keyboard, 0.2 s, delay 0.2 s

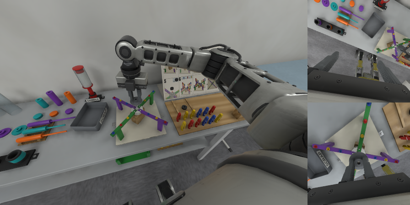R -80 314 341, 0 100 0, 99 0 -11, 24. L -371 51 188, 0 100 0, 91 0 41, 110. Base. Head -24 45. Camera 476, 0 71 71, 100 0 0

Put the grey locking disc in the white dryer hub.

R> x24
